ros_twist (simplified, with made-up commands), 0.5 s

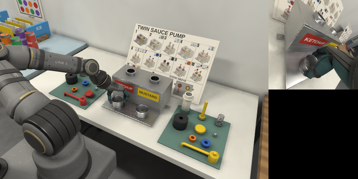R 435 69 33, 1 0 -100, 65 -76 1, 45, tips 12 10 105, 20 68 106, 5 68 105. Base. Camera -136 -322 616, 70 38 -60, 49 -87 2

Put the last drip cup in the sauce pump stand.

twist: {linear: {x: 0.000, y: 0.000, z: 0.000}, angular: {x: 0.00, y: 0.00, z: 0.00}}
gripper: {position: 0.052}
thumb: {thumb_x: -0.002, thumb_y: -0.021, thumb_z: 0.000}
index: {index_x: 0.002, index_y: 0.017, index_z: 0.000}
middle: {middle_x: 0.000, middle_y: 0.015, middle_z: 0.001}
cmd_vel: {linear: {x: 0.000, y: 0.000}, angular: {z: 0.000}}
